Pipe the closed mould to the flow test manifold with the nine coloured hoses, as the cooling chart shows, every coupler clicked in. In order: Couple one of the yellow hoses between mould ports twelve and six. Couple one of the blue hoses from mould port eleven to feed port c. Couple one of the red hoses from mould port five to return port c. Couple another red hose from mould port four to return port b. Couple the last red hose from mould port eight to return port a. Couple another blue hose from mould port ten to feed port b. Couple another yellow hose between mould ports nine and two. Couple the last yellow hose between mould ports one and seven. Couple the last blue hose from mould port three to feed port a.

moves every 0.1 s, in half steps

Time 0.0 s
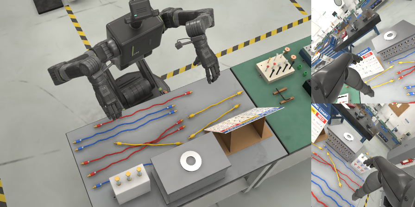C561 R447837435500600500556500417096t515488623i521606624m504606625r487607622l472604602e382841482 L549831475500600500443500582096t515512623i521394624m504394625r487393622l472396602e557828556

R501498504 L501498504
Lm500502500
Li498500500m500519499r500511501l500502501
Li496500500m500544485r500542494l502524507
Li495500500m502556462r502564467l506554496
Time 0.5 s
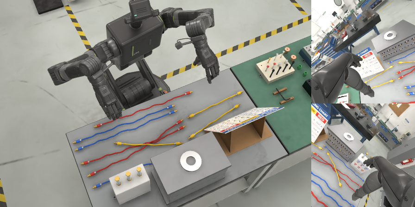C561 R447837435500600500556500417096t515488623i521606624m504606625r487607622l472604602e382841482 L549831475500600500443500583087t515512623i518395624m504426618r487421621l473409608e556828556

Lm502543456r503553448l507562468
Li498500500m502519468r502525453l504539454
Lm501505486r501504475l502513462
Lm500501494l500499484
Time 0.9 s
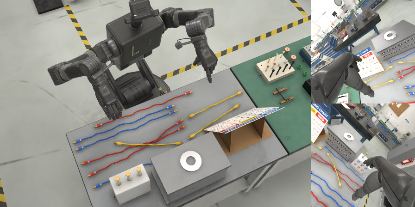C561 R447837435500600500557500417096t515488623i521606624m504606625r487607622l472604602e382841482 L549831475500600500443500583071t515512623i516395624m506457579r490460568l478461563e556828556

Lm500500495r500499497l501500495
Rm500498500 Lr500500498
Ri498500500m500481499r500489501l500498501 Lr500500499l500500498
Ri496500500m500456485r500458494l502476507 Ll500500499
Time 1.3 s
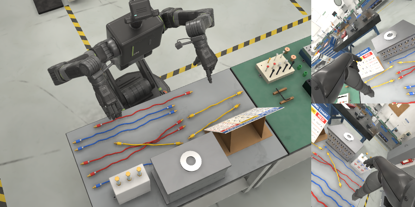C561 R447837435500600500557500417096t515488623i520606624m504595625r487600622l472603603e382841482 L549831475500600500444500583072t515512623i516395624m506456574r490460566l479461560e556828556

Ri495500500m502444462r502436467l506446496
Rm502457456r503448447l507438468
Ri498500500m502481468r502476454l504461454
Rm501495486r501496475l502487462
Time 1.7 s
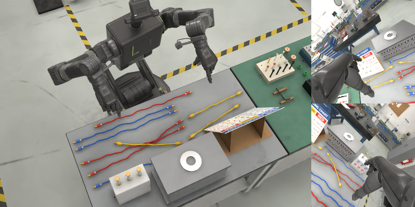C561 R447837435500600500556500417071t515488623i516604624m506544580r490540571l478538570e382841482 L549831475500600500444500583072t515512623i516395624m506456574r490460566l478461560e557828556

Rm500499493r500500493l500501484
Rm500500495l501500495
R501492504r500500498e497490507 L499492504
R499480506l501500498e490468520 L499480506e493482505
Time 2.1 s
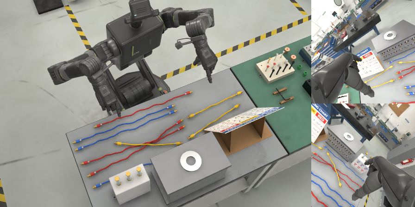C561 R447836435500600500557500418072t515488623i516605624m506544575r490540567l479539561e382840482 L549830475500600500444500583072t515512623i516395624m506456574r490460566l478461560e556828556

R498464509498500500500e486444533 L498466509498500498500e490466510
R496452509498500498500l500500499e485428539 L498454511e486454511
R497444507e491420538 L500444508e477448508
R501438504e498418535 L501438504e470444504
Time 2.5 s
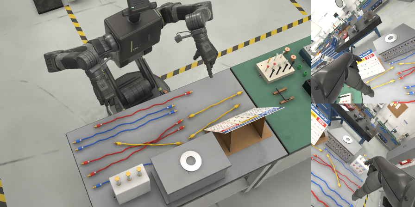C561 R446826436501600500557499418072t515488623i516605624m506544574r490540566l479539560e380827490 L549820476501600499443501583072t515512623i516395624m506456574r490460566l478461560e553819558

R502448502e501426526 L500448500e474448503
R502450500e500432524 L502452500e478452504
R500456502e498440521 L502456502e485454505
R501454504e499440518 L501456504e487456505
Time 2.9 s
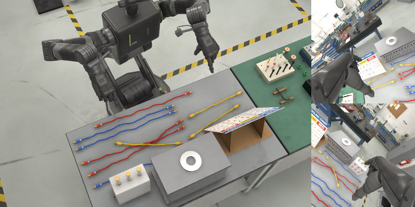C561 R446817436500600500557500418072t515488623i516605624m506544574r490540566l479539560e380813495 L549810476501600500444501583072t515512623i516395624m506456574r490460566l478461560e549809559

R501456504e499442516 L501456504e487456505
R502454502e501440516 L500454502e484454503
R502454502e501440514 L502456502e486454503
R502454502e503440514 L502454502e486454501
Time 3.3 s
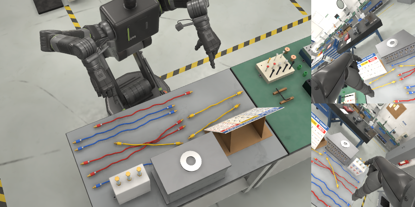C561 R447808436501600500557500418072t515488623i516605624m506544574r490540566l479539560e380801498 L549802476501600500443501583072t515512623i516395624m506456574r490460566l478461560e546800560

R502456502e502444512 L502458502e488456500
R502456502e503444514 L502458502e486456501
R500458502e502448512 L502460502500500502500e490458500
R500458502500500502500e502446512 L502460502e492458500
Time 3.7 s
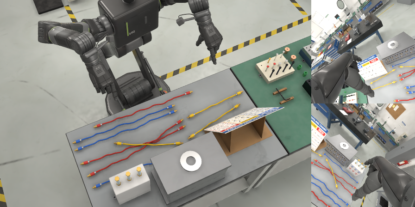C561 R447800436501600500557500418072t515488623i516605624m506544574r490540566l479539560e381789501 L549794475500600500444500583072t515512623i516395624m506456574r490460566l478461560e544791560

R502464502e500446510 L502466502e500458502
R502476502e498456511 L502476502e505468503
Re498476509 Le504484501
R501496504
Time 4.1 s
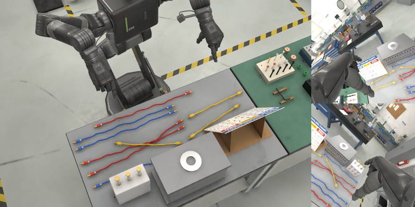C561 R447797435500600500557500418072t515488623i516605624m506544574r490540566l479539560e381781503 L549790475500600500444500583072t515512623i516395624m506456574r490460566l478461560e544785561

L501498504
R501494504
hold
hold
B500498499
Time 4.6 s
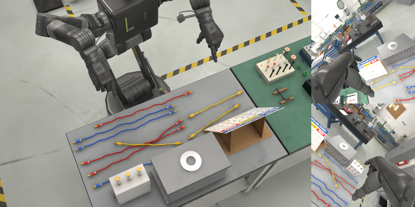C561 R447797435500600500557500418072t515488623i516605624m506544574r490540566l479539560e381781503 L549790475500600500444500583072t515512623i516395624m506456574r490460566l478461560e544785561

B502491496
B504480491
B506470487
B508461483
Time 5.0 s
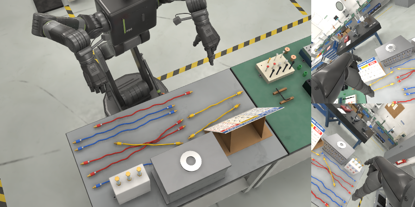C561 R440796432499600500555500416072t515488623i516605624m506544574r490540566l479539560e374781499 L543790469499600499445500584072t515512623i516395624m506456574r490460566l478461560e538785553

B510454480
B510448477
B510446476
B511445476
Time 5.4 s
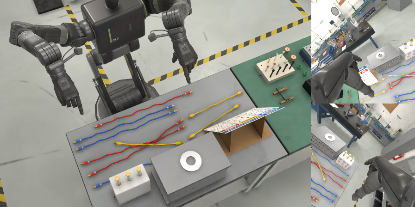C561 R413797416500600500549500413072t515488623i516605624m506544574r490540566l479539560e353781490 L518790447500600500451500587072t515512623i516395624m506456574r490460566l478461560e521785533

B511447477
B510450478
B508455480
B507462483
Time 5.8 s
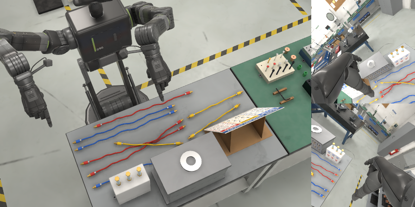C561 R386797404500600500543500410072t515488623i516605624m506544574r490540566l479539560e331780482 L493790428500600500457500590072t515512623i516395624m506456574r490460566l478461560e502785514

B506472487
B504482492
B502492497
hold
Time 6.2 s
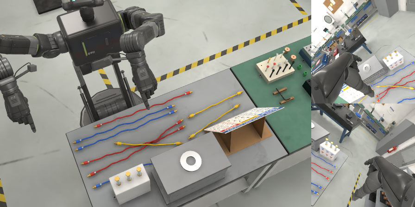C561 R375797400500600500541500409072t515488623i516605624m506544574r490540566l479539560e323780479 L483790421500600500459500591072t515512623i516395624m506456574r490460566l478461560e495785507

hold
hold
hold
hold
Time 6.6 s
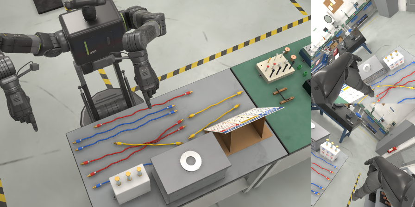C561 R376796401500600500541500409072t515488623i516605624m506544574r490540566l479539560e323781479 L484790422500600500459500591072t515512623i516395624m506456574r490460566l478461560e494785506

hold
hold
hold
hold
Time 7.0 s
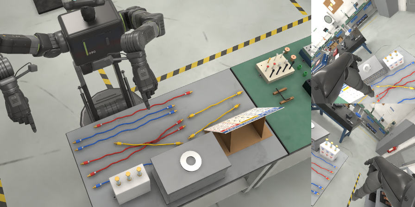C561 R376797400500600500541500409072t515488623i516605624m506544574r490540566l479539560e323780479 L483790421500600500459500591072t515512623i516395624m506456574r490460566l478461560e494785506

hold
hold
hold
L496500499497502505500
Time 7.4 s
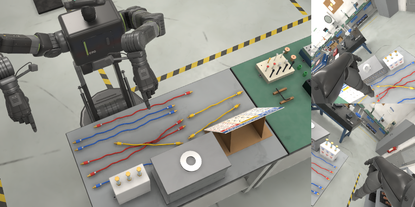C561 R376797400500600500541500409072t515488623i516605624m506544574r490540566l479539560e323781479 L483790421500600500459500591072t515512623i516395624m506456574r490460566l478461560e494785506

L491500496494502511500
L484502491492504520500e515504503
L473504489489506527500e519504505
L465504486488506533500e526508507
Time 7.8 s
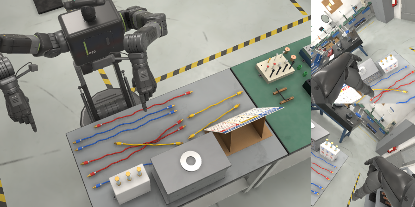C561 R376796400500600500541500409072t515488623i516605624m506544574r490540566l479539560e323780479 L479791419488599495462500592072t515512623i516395624m506456574r490460566l478461560e497786507

L459500487485506541500e532512506
L451494489485506552500e536512509
L446490494487504561500e541516513
L441484499491502571500e545518514
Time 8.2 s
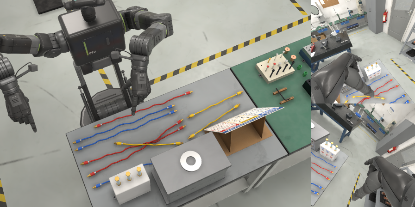C561 R376797400500600500541500409072t515488623i516605624m506544574r490540566l479539560e323781479 L468790415456589487466497594072t515512623i516395624m506456574r490460566l478461560e503789509

L442476507494502578500e550522515
L446464514498500588500e554524518
L455454521504498597500e557528524
L468444524512496606500e558530526
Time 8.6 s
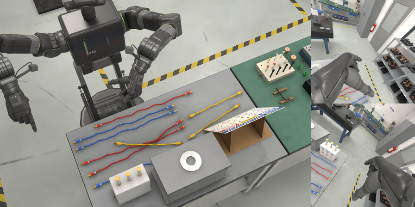C561 R376796400500600500541500409072t515488623i516605624m506544574r490540566l479539560e323780479 L455783417415550485472480594072t515512623i516395624m506456574r490460566l478461560e514793512

L487438527521494610500e556532528
L509434527530492616500e557534532
L533438524537490619500e558536536
L558448518545488622500e556538538
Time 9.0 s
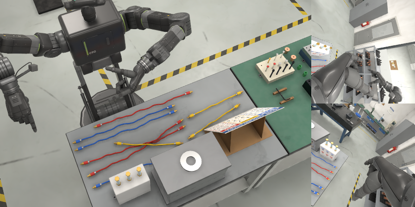C561 R376797400500600500541500409072t515488623i516605624m506544574r490540566l479539560e323781479 L454770420402488483490453588072t515512623i516395624m506456574r490460566l478461560e525799519

L581464509552488625500e555542543
L602486501556488624500e551540543
L615514495560486623500e547540546
L623544493563484620500
